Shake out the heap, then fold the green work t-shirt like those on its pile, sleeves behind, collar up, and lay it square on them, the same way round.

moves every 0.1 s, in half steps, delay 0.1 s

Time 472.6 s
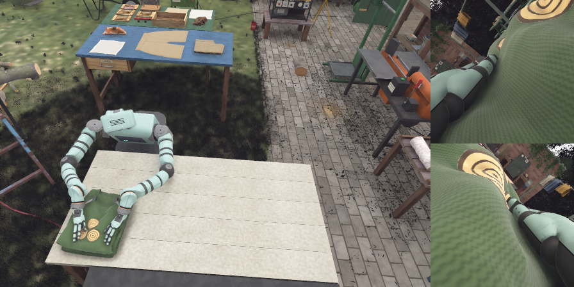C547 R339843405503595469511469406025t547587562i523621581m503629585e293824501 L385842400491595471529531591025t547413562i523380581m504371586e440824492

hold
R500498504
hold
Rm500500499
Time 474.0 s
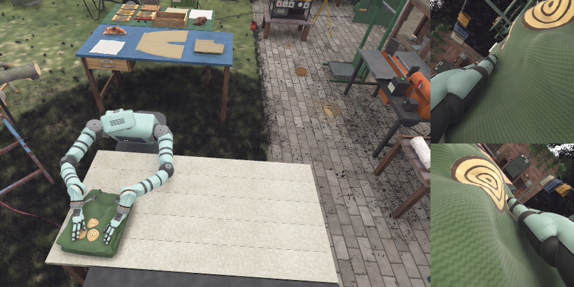C547 R339840405503595470511469405025t547587562i523622580m503628586e294822501 L385838400491595471530531591024t547413562i522380582m504371586e439822492

R500452504 L500452504i500499500
R501448503 L499448504
R499446504500498500500 L499446504500502500500
R497444507 L502444507502502501500
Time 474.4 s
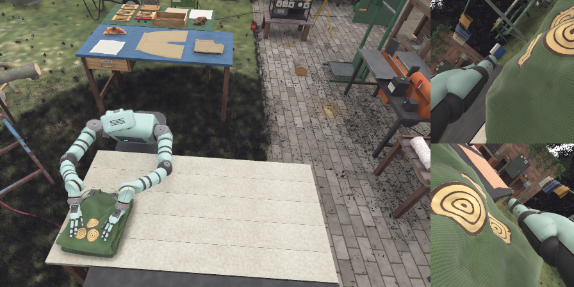C547 R339831405504595470511469405026t547587562i523622580m503629586e296817500 L385830400491595471530530591025t547413562i523379581m504371586e437817492

R497440514502496501500 L504442512503502499500
R494438521506494502500 L507440522505504498500
R490438533506492500500 L509438533505506498500
R486438542506492500500 L512438541505506498500
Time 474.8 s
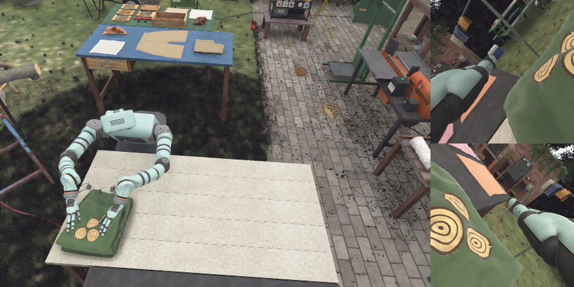C547 R338818407504596472514472405026t547587562i523622580m503629586e298810501 L385817402491596474532528591025t547413562i523379582m504371586e434810492

R486440548506492500500 L512440547505504498500
R485442550506492502500 L513444550507504498500
R485446550507492503500 L515448551507506498500
R486450548507494503500 L515450551506506496500
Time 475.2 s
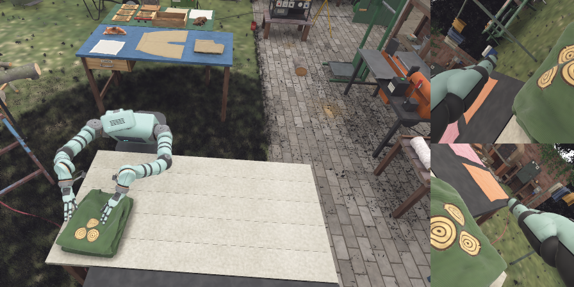C547 R335805417505597476521476405026t547587562i523622580m503629586e293805503 L388804412491597478536524590025t547413562i523379582m504371586e438804494

R485452550507494503500e485472511 L516452549506504496500
R487454551507492503500 L518454549508504497500e513470511
R487454553507492503500 L516458553508506495500
R487458553507494503500 L516460553507504494500
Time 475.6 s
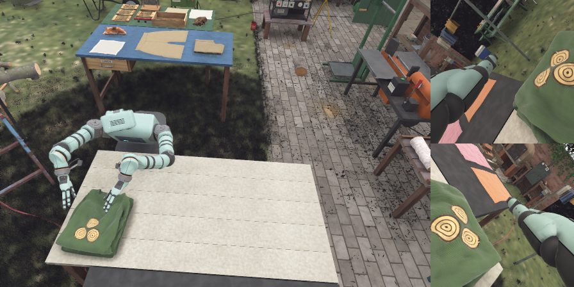C547 R332795427504598482526481405026t547587562i523622580m503629586e288799506 L392794422493598483540519590025t547413562i523379582m504371586e443798496

R487462553507494505500 L516462553506504496500
R487466551507494505500 L517466551508504497500
R485470550507494503500 L518470549508504497500
R486472548506494502500 L517472547505504498500
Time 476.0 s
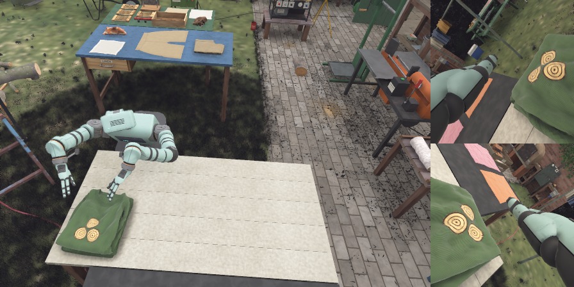C547 R329787438502599487531487406026t547587562i523622580m503629586e284794509 L396787434496599488543513589025t547413562i523379582m504371586e447793500

R487474546506496502500 L515476546505504498500
R490478543506496502500 L513480544505504498500
R492482538506496502500 L513482539503502497500
R492486531504496501500 L511486532503502497500
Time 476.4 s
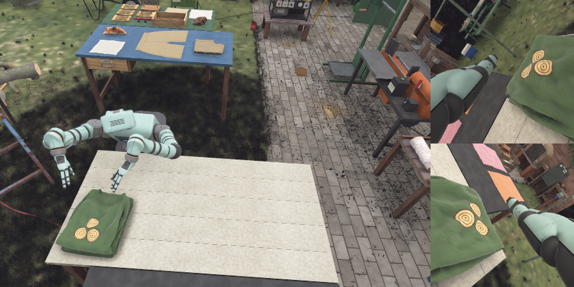C547 R326782448501600490535491407026t547587562i523622580m503629586e280790512 L399782443498600491546509588025t547413562i523379582m504371586e452790503

R492488527504496501500 L509488527503502497500
R496492518 L504492517
L502494507
hold
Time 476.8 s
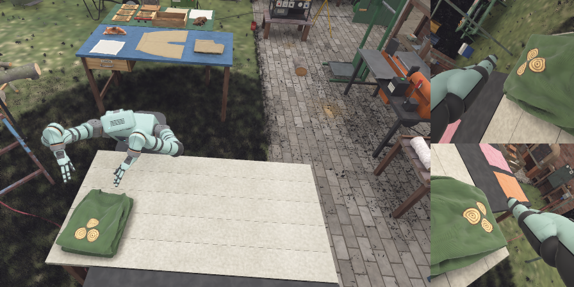C547 R325780454500600493538494408026t547587562i523622580m503629586e278789514 L401780449500600493547506588025t547413562i523379582m504371586e454788505

R499498502
R499496504 L500498504
Lt505503502i500502502m500501501
Lt518520513i498510510m500507507
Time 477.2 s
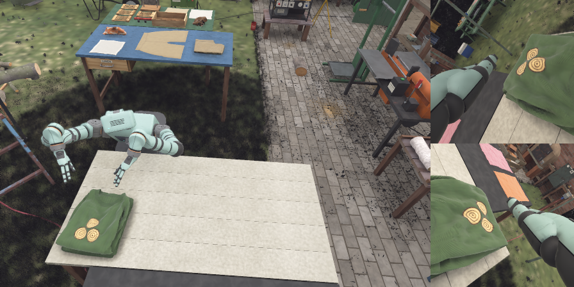C547 R325780454500600493538494408026t547587562i523622580m503629586e278788514 L401780449500600493547506588025t547413562i523379582m504371586e454788505

Lt516545528i497518516m500519514
Lt494568538i496526518m500532517
Lt457579532i497519513m500532513
Lt452560517i498516508
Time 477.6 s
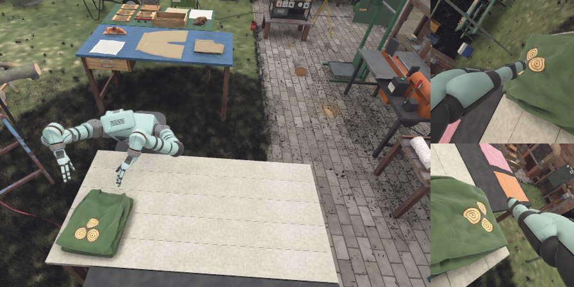C547 R325780454500600493538494408026t547587562i523622580m503629586e278788514 L401780449500600493547506588044t563449587i520395596m504389599e454788505

Lt462536503
Lt482516497
Lt493507498
hold
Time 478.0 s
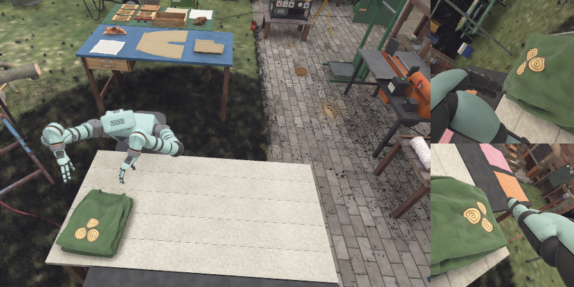C547 R325780454500600493538494408026t547587562i523622580m503629586e278788514 L401780449500600493547506588080t517506605i518410604m504409605e454788505

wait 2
Rt501499501i500497503
Rt514486508i498491509m500495504
Rt518462524i497483516m500487511
Rt504438537i496478518m500474517
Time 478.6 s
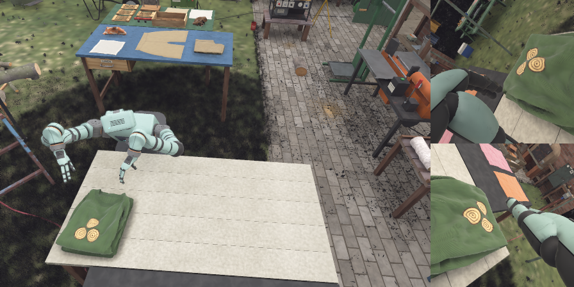C547 R325780454500600493538494408026t550585564i522619583m503628587e278788514 L401780449500600493547506588080t513511603i518411604m504410605e454788505

Rt469422536i497478515m500467515
Rt454434523i498482510m500473509
Rt457458508
Rt476478498
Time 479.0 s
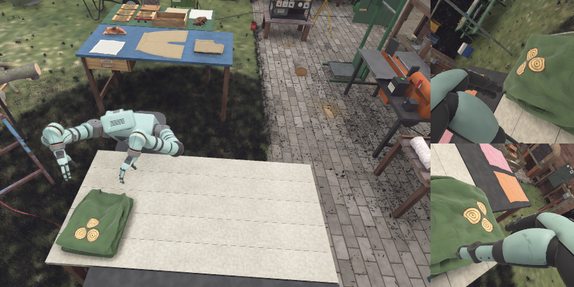C547 R325780454500600493538494408071t539511605i518595602m503595605e278788514 L401780449500600493547506588080t513511603i518411604m504410605e454788505

Rt489490497
Rt495495498
hold
hold
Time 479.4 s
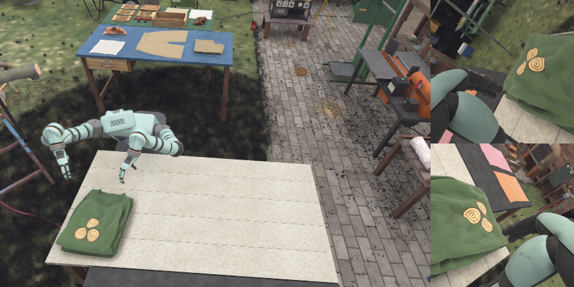C547 R325780454500600493538494408081t514490603i518590604m503590605e278788514 L401780449500600493547506588080t513511603i518411604m504410605e454788505

hold
hold
hold
hold
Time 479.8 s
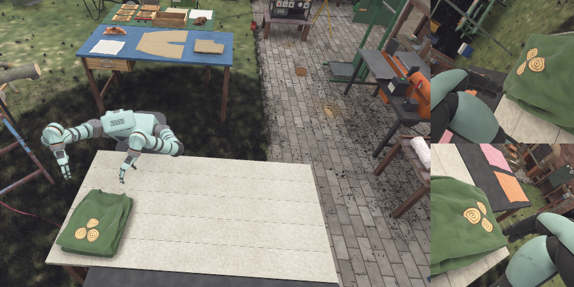C547 R325780454500600493538494408081t513490603i518590604m503590605e278788514 L401780449500600493547506588080t513511603i518411604m504410605e454788505

hold
hold
hold
hold
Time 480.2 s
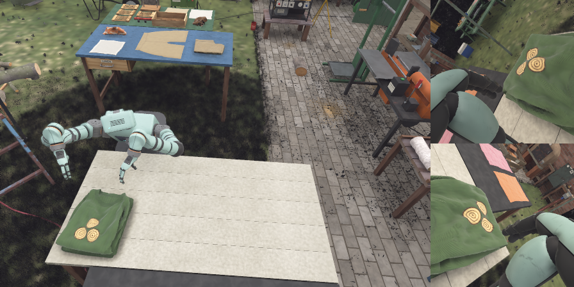C547 R325780454500600493538494408081t513490603i518590604m503590605e278788514 L401780449500600493547506588080t513511603i518411604m504410605e454788505

done
